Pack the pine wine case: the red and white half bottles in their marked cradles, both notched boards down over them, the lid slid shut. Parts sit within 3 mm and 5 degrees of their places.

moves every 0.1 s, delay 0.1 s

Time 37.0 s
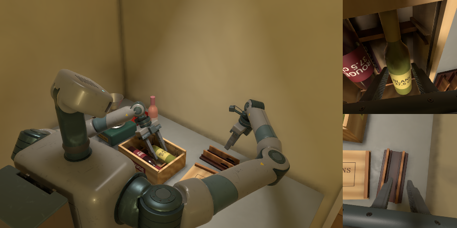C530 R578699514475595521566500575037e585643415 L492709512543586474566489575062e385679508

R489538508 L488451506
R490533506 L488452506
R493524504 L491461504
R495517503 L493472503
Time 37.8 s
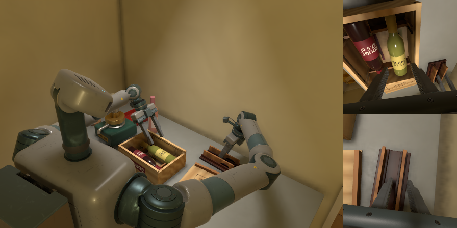C530 R574714517476595521567500574037e582650418 L487690515543586474566489575062e384669513

R499499499501500500462
hold
hold
hold
hold
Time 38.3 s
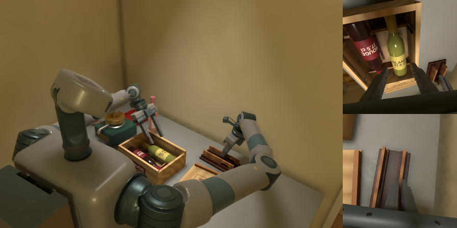C530 R574714518476594522567500574007e582651417 L487690515543586474566489575062e384669513

hold
L500497500502503499476
L500495502504507497500
L500491504506512495500
L499488505508516493500
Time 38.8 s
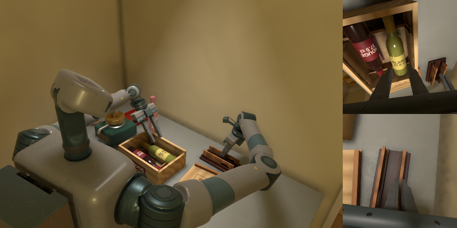C530 R574714517476594522567500574007e582651417 L487689516544586474572484568038e384669513

L499486506510519492500
L499486506511520492500
L500486506511521492500
L500486506510521492500
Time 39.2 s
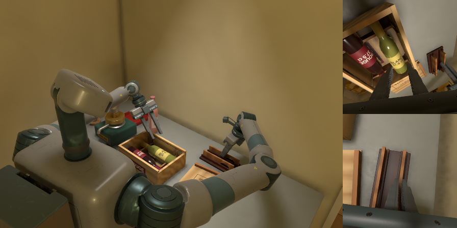C530 R574714518476594522567500574007e582651417 L487685519546585474583470547038e384667514

L500485506510521492500
L499485507510520492500
L499485506511520492500
L499486506511520492500
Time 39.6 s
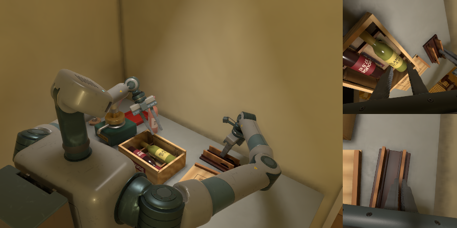C530 R574714517476594522567500574007e582651417 L487680521547584473588459525038e384664515

L499486506510521492500
L499486506510521492500
L500486507510521492500
L500488507511520492500
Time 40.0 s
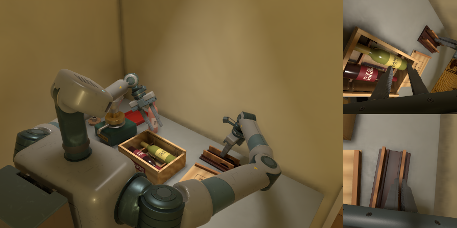C530 R574714517476594522567500574007e582651417 L487676524548583472586449494038e385662516

L500489508511520492500
L499491508510520491500
L499492509510521491500
L499494509510521492500
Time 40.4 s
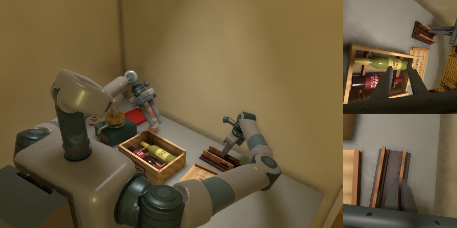C530 R574714518476594522567500574007e582651417 L487673526549582470577443472038e386660517

L499495510511521492500
R500497498 L499497511511520492500
R500488498 L499498512511520492500
R498476499500501500500 L498499512510520492500
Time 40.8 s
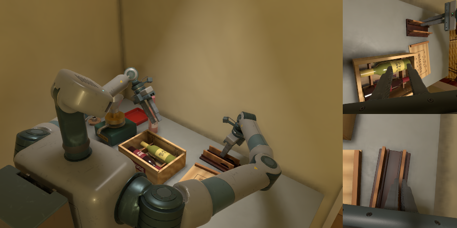C530 R574712517476594522567500574007e583650417 L487672531549581468560442445038e388659517

R489462500500505500500 L498498512510521492500
R479452501499510500500 L498499512510521492500
R468447501499516500500 L498498512511521492500
R460445502499521500500 L498499512511520492500
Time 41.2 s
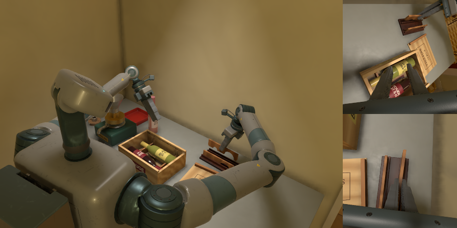C530 R569699518478595524574500567007e584644416 L486672535548581466542445428038e390657517

R455447502499524500500 L498499512511520491500
R452449502499525500500 L498499511510520492500e505491502
R450454502499525501500 L499499512510521492500e505488502
R448460502499525501500 L499499512511521492500
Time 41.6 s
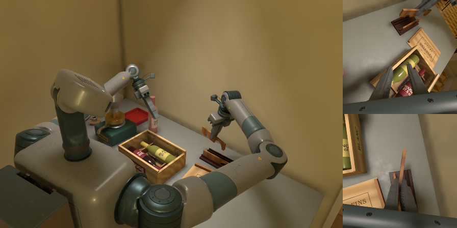C530 R551681519487595529591500541007e584636419 L485672540548580464514453413038e391655518

R445468502499525501500 L499499512511520492500
R441476502499525500500 L498499512511520492500
R437486502499525500500 L498498512511520492500
R434492502499525500500 L498498512511521492500
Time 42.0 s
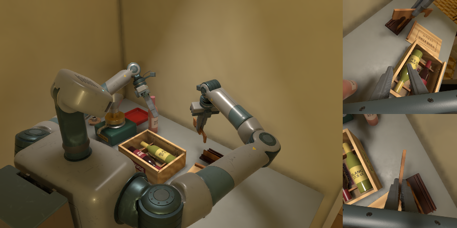C530 R534673519494595530599501516007e577630426 L485672544547581463492462408038e393652519

R433497502499525501500 L499498512510521492500e509485502
R432499502499525501500 L499498512510521492500e508483502
R432500502499525500500 L499497512511520492500
R432500501499525500500 L498497512511520492500
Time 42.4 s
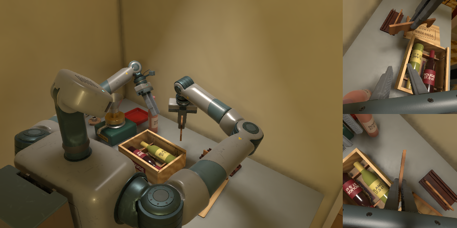C530 R509673520504596529599501484007e565627439 L485671549545581462464477410038e395647520

R432502501499525500500 L498497512511520492500
R433505501500525500500 L499498511510520492500
R433509501500525500500 L500497511510520492500
R434511501500524500500e438496531 L500497510510518493500
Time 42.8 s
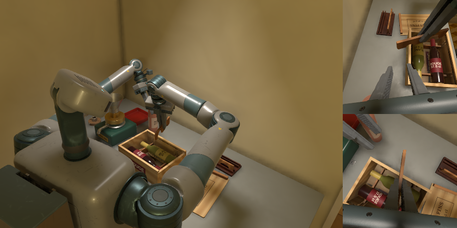C530 R486676521512596526590500456007e546626451 L484671553543581461442492419038e399644520

R436514500500523500500e438494527 L499497507508514494500
R442518500500521500500e442497522 L499498504506510496500
R457525499500516500500
R474529499500510501500
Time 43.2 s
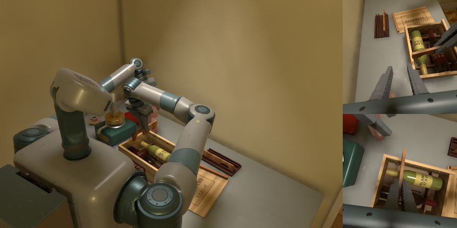C530 R469681521518596522578499438007e527625458 L483671555543582461433499426038e401642520

R489523499500505501500
hold
R499503498 L501498498
hold
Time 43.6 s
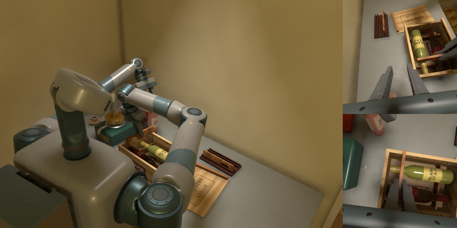C530 R466687521518596521576500435007e524629459 L484671555542582461433500426038e401642520

hold
hold
hold
hold
R502499498 L502499497
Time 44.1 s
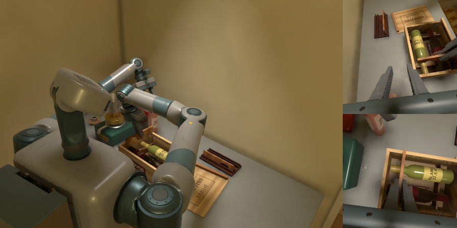C530 R466687521518596521576500435007e524629459 L484671555542582461433500426038e401642520

R502499498
hold
hold
hold
R501504499500501500500
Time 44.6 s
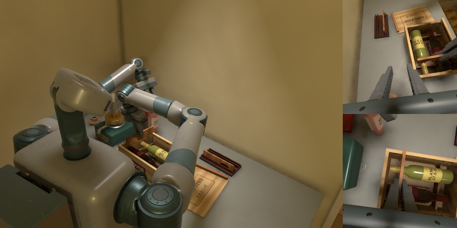C530 R466687521518596521576500435007e524629459 L484671555542582461433500426038e402642520

R501508500
R501510501
R501509501501500499500
R501508501
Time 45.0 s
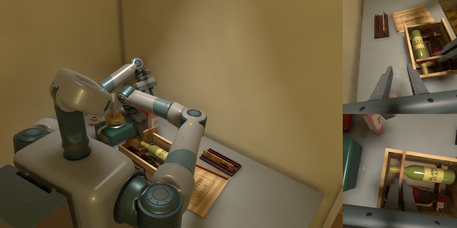C530 R466690522519596521575500434007e524630459 L484671555542582461433500426038e402642520

R501507500
R501508499501500499500
R501509498502500499500
R500511498503500498500
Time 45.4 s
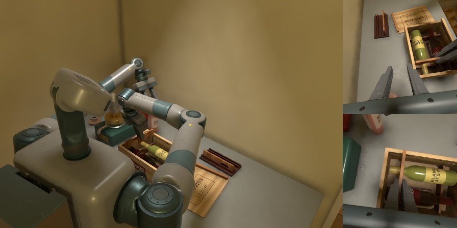C530 R466693522520596522575500434007e524632459 L484671555542582461433500426038e402642520

R500512498503500498500
R500515498
R500517498501500499500
R500520498
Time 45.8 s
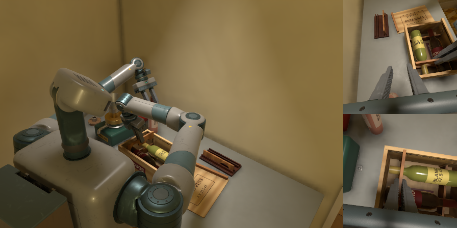C530 R466699522522595524575500434007e523635459 L484671555542582461433500426038e402642520

R500520498
R500517498
R500513498
R500508498501500500500
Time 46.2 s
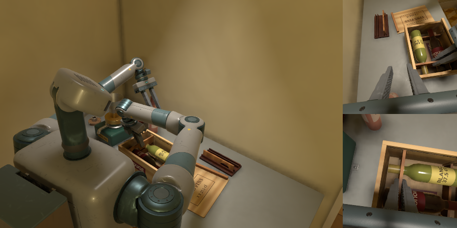C530 R466705522522595524575500434007e523638459 L484671555542582461433500426038e402642520

hold
hold
hold
R500500499500500500518
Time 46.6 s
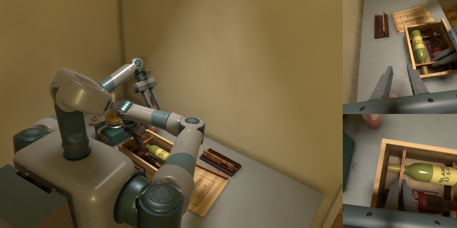C530 R466706522522594525575500434007e523639459 L484671555542582461433500426038e402642520

hold
hold
hold
R500492498
